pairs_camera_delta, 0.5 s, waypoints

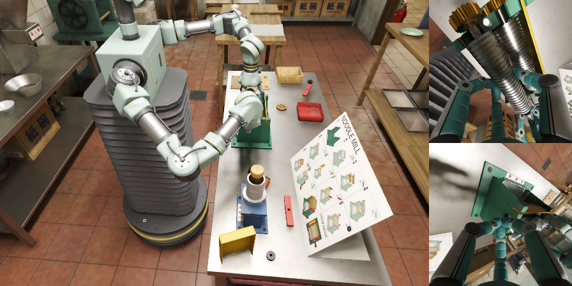R 148 -78 1093, 16 18 97, 17 -97 16, 0, tips 0 -6 146, 7 5 147, -7 5 147. L 150 -184 1180, 2 77 64, 100 4 -8, 26, tips 0 34 147, 5 -14 140, -6 -13 141. Base. Camera 853, -3 -72 -69

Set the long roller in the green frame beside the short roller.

R: position x=+0 y=-7 z=+3 rotation rx=-0.1 ry=-0.1 rz=+0.0 grip=+1 thumb thumb_x=+0 thumb_y=+3 thumb_z=-2 index index_x=-4 index_y=-2 index_z=-2 middle middle_x=+4 middle_y=-2 middle_z=-2 | L: position x=+0 y=+3 z=+3 rotation rx=-1.5 ry=+0.2 rz=-0.2 grip=-15 thumb thumb_x=+0 thumb_y=-46 thumb_z=-26 index index_x=-23 index_y=+24 index_z=-27 middle middle_x=+24 middle_y=+24 middle_z=-27 | base forward=+0 left=+0 turn_left=+0.0
